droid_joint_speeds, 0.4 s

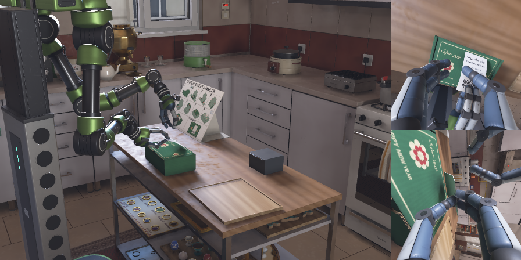R joints -40 -23 115 -30 -71 58, 437 -119 943, 95 -22 -22, 22 -5 97, 0, tips 0 -6 145, 12 6 146, -12 6 147. L joints -27 15 99 33 -85 122, 507 -68 981, 14 -3 -99, 3 -100 4, 21, tips 0 20 146, 12 -18 146, -12 -19 147. Torso joints 699. Base. Camera -699 -1702 1631, 61 73 -32, 77 -64 0

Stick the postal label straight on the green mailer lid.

[0.12, 0.06, 0.04, 0.37, -0.29, -0.24, 1.00, 0.000, 0.000, 0.000, 0.000, 0.000, 0.000, 0.000, 0.000, 0.000, 0.00, 0.00, 0.00, 0.00, 0.00, 0.00, 0.83, 0.000, 0.000, 0.000, 0.000, 0.000, 0.000, 0.000, 0.000, 0.000, 0.000, 0.000, 0.000, 0.000]
